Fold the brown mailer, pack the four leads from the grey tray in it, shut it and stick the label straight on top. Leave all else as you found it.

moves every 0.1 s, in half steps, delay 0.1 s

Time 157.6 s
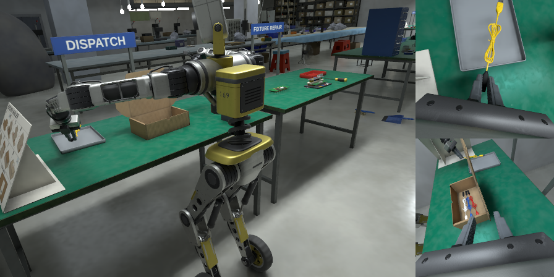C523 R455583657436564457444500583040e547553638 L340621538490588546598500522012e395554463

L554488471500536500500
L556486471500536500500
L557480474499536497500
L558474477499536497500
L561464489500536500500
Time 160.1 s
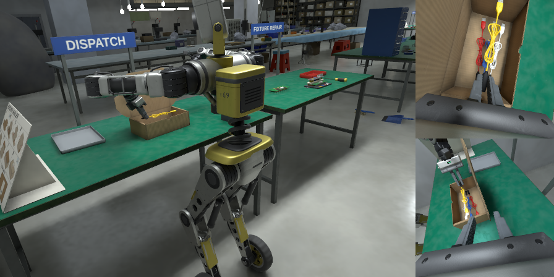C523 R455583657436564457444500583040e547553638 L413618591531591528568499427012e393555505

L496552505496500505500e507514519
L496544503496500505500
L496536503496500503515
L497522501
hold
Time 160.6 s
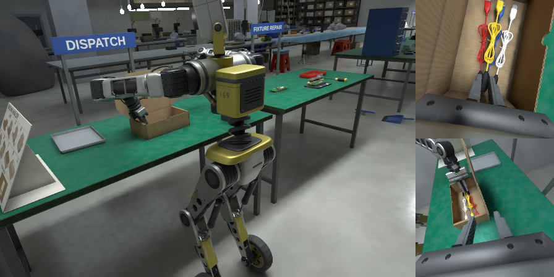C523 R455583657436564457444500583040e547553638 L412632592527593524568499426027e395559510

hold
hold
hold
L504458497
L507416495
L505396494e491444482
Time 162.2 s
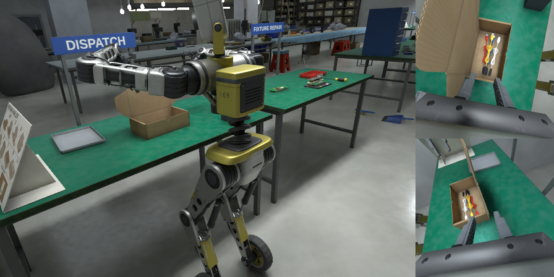C523 R455583657436564457444500583040e547552638 L405576586525590535568509427040e393537495

L458418522499500493500
L459434540497500492500
L461452554495500491500
L472478558495500491500
L483500554496502494500
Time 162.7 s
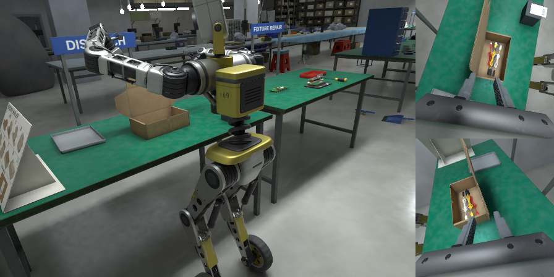C523 R455583657436564457444500583040e547552638 L394556594532589534568503427040e398530510

L492510534497500496500
L498506514
hold
hold
R487514489 L507520508
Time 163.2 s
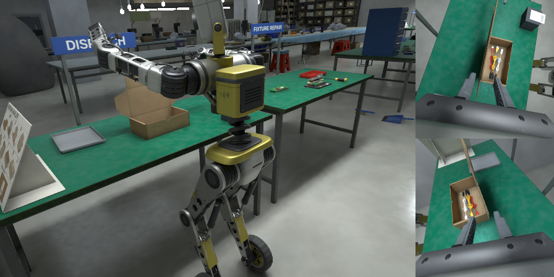C523 R455583657436564457444500583040e547552638 L392556601535588531568499427040e403530522

R474528481 L515540514e492514494
R467536475 L518550518e493520492
R469536476 L516548517e495520497
R469534476 L518548518e496520505
R471530477500500500460 L516542517500500500460
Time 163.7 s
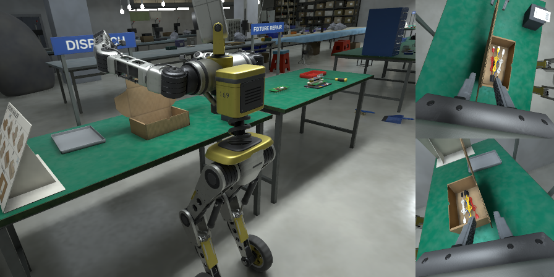C523 R448590653436564457444500583040e544555637 L395566604535588531568499427040e401534522

R484518483500496500500 L511528510
R498506490500494500500 L505510503504500502500
R503500495500494500500 L504504497515500514500
R501500498 L505504494527500526500
L509506491536500535500
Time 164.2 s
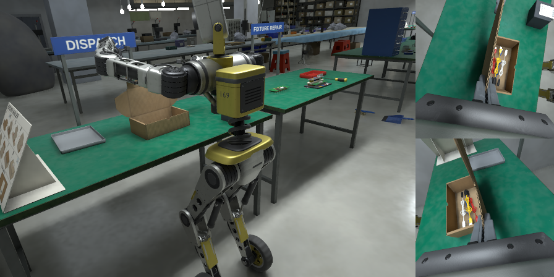C523 R445594649438564455442500581002e541557637 L398571606531588536568506427002e399536518

L509508491543500541500e474504403
L508510488548500548500e481502402
L508512488550500548500
L507514490548498548500
L506514492544500541500e496520445
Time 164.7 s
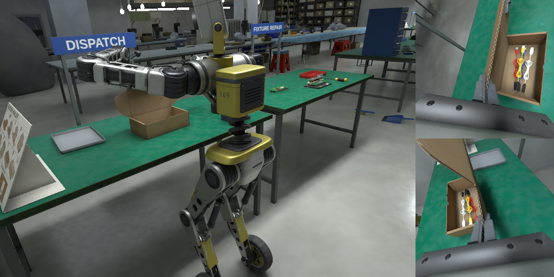C523 R445594649438564455441500581002e541557637 L401573604500572569555558440002e393537494

L503514493538500536500e498524463
L503514495535500534500
L503514495535500534500
L502514496536500535500
L501514498536500535500
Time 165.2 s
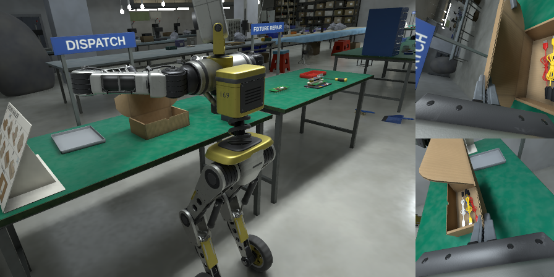C523 R445594649438564455441500581002e541557637 L403576602481538591529590469002e391548483

L501514498536498535500
L501514498538498536500
L498514499538498536500e520580496
L497512501538498536500
L496512503538498536500
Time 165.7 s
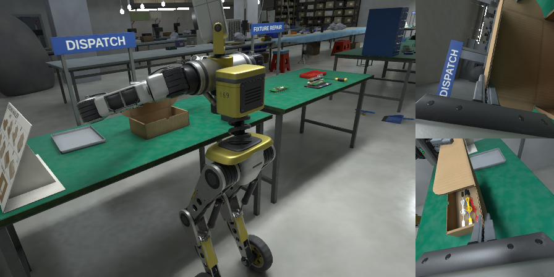C523 R445594649438564455441500581002e541557637 L403579601475496597497600503002e395571480

L495512502539496539500e519552525
L494512504543496541500e511534541
L498510504535498533500e510524540
L501504503518498518500
L501496498495496496500
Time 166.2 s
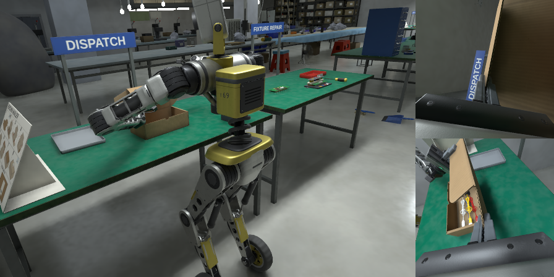C523 R445594649438564455441500581002e541557637 L402583602484456588466587537002e399584486

L499488497473496474500
L500484496463498462500
L500484496465498463500
L499484497465498466538
L497484501465498466500e476428499
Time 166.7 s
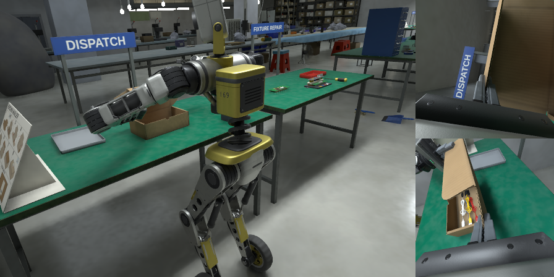C523 R445594649438564455441500581002e541557637 L403581601476482595486598515002e397578480

L501486503464500465500e476416508
L502484492464500465500e482414500
L507478468464500465500e491414478
L511470450465500466500e498412463
L509464449466500468500
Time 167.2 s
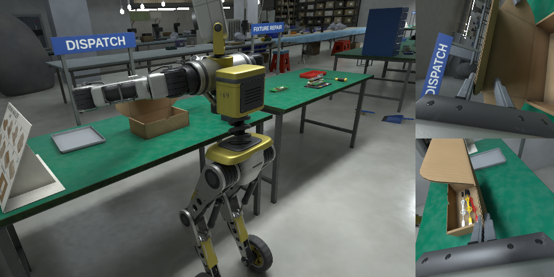C523 R445594649438564455441500581002e541557637 L403576599476522595517597481040e392556479

L504458455468500469500
L498460459469500467500
L476482466474502461500
L453506473481504453500e506504478
L435518478482504445500e498534495
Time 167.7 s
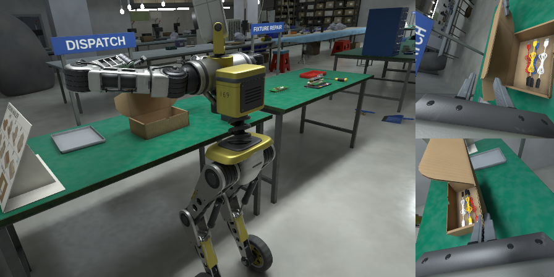C523 R445594649438564455441500581002e541557637 L402567587489554584543579456040e394539470

L428526479480504439500e494536508
L429532481478504436500e490530531
L431536487475504437500e487520554
L441544498476504440500e486518575
L455550514476502444500e489520592
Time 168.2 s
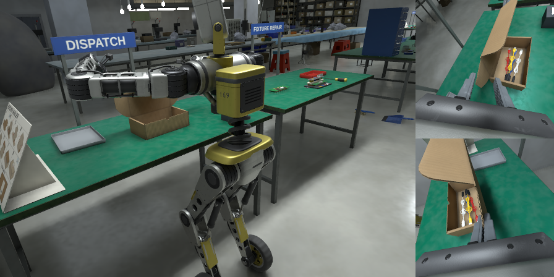C523 R445594649438564455441500581002e541557637 L383574581525566571574534442040e392547475

L474552523478502454500e494520595
L498546528486500473500
L515538529
L522534528
L523534531
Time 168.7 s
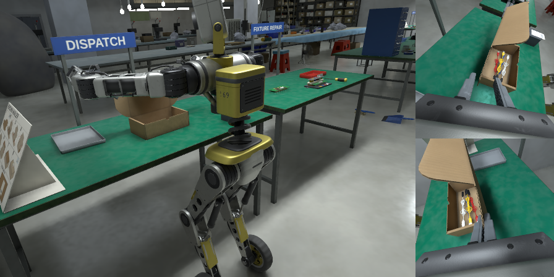C523 R445594649438564455441500581002e541557637 L379586587548564560578499438040e391552494

L523534531
L525530527500500500460
L516518512500504500500
L509506500500506500500
hold
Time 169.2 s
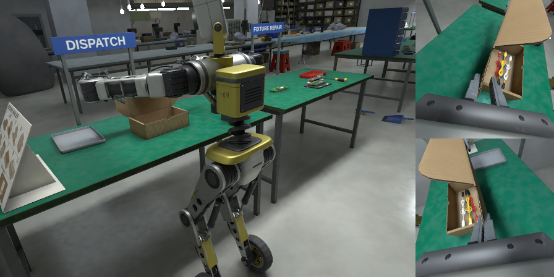C523 R445594649438564455441500581002e541557637 L385594594549564559578499437007e392556498

L503500499500502500500
hold
hold
hold
hold
R503502495501528498500 L506500496500472500500e495488451
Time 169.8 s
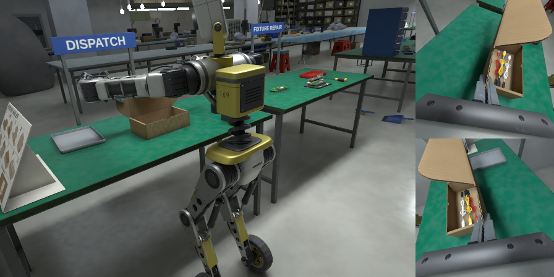C523 R445594649438564455441500581002e541557637 L385594594550564558576500435002e392556498

R508502488501556498500 L512500493500446500500
R511502481503564499500 L518502491499438502500
R505502485501560498500e561458498 L516502494498440499500
R502502487499554497500e521468499 L514502498498446499500e504450464
R501502489499544497500e514456498 L512502499498456499500e503448488
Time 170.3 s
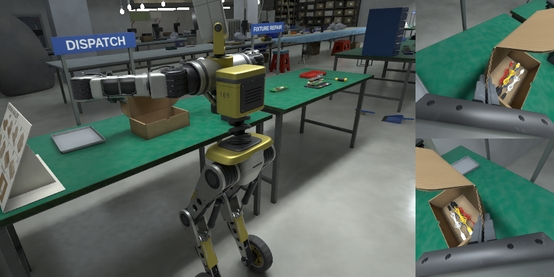C523 R446594646424564488485500599002e557552637 L389594592517564575597500478002e391551481

R501504489499538497500e503462499 L511502501498462499500e504456497
R501504489499536497500e498484499 L511502501498464499500e503466504
R499504488499538497500e495512502 L513504500498464499500e500494504
R499504488501540498500e488530503 L513504500498460499500e497522507
R497506488500542500500e479534503 L513504502500458500500e495536515
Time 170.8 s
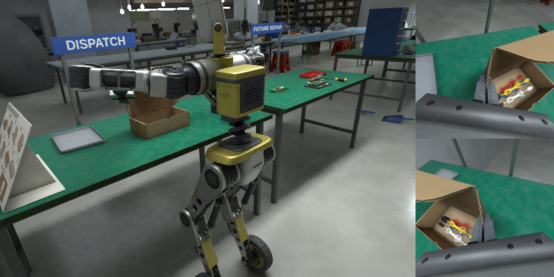C523 R446594642424563517521500598002e559547637 L392594592489563577599500513002e392542480

R497506488500546500500e462530504 L513506504500454500500e493540532
R494506486502558501500e438528504 L514506507502442501500e496530560
R492506485501566503500e413526500 L516506508504434500500e496520587
R489506486500568504500e394520494 L515506510504432500500
R496510485506560512500e404524487 L518510504513440504500
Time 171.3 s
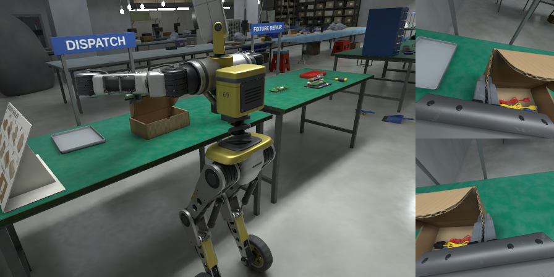C523 R445594638441560554567500574002e546555638 L396594593451560563579500561002e391550491

R509518478519544525500e434542484 L522518491527458517500
R522528473532526535500e467554486 L526526477537476529500
R529536472540508541500e489560486 L527536471544492539500
R532542475546498542500e499564484 L525542467545502544500
R531548477550494540500 L522548468544508548500
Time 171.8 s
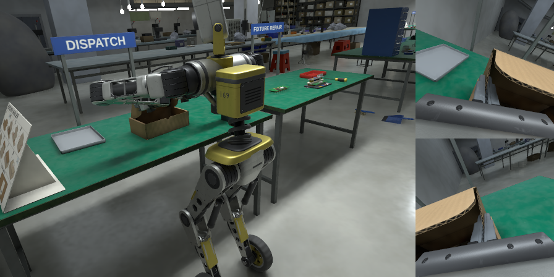C523 R449600631444524579582508556002e531566634 L403600588425523562562492578002e395562507

R524540483543494532500 L517542475535508539522e522578495
R513524491522496515500e502538486 L510524485519502520500
R505506498505500504500 L503508495
hold
R500502500 L506502492498500499500e501508489
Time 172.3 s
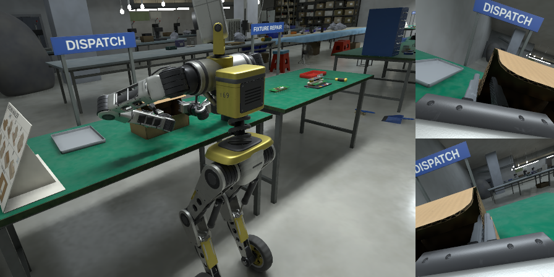C523 R453606627439493579578509562002e532578630 L407606584426492567567491574024e398576507

L526502473e504528473
L541500457e509542462
L543500452e514548458
L526498450489500499500e508534442
L488498447468500498500e490494420
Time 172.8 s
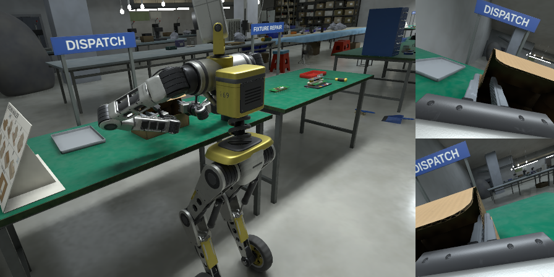C523 R453606628439493579578509561002e532578630 L415606575426494567567492574024e400583500

L456492452446502496500
L450484465432506494500
L458476476427510491500
L465468485427514489500e483426452
L471464495429520490500e490436466
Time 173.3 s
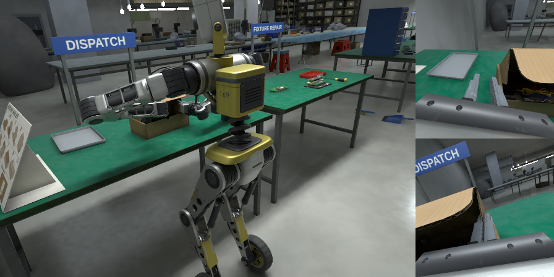C523 R453606628439493579578509561002e532578630 L404602565430534563571528564024e394570481

L482462505433524488500
L489460513435526487500
L500460522434532484500
L510462529434538480500
L519466534436542476500
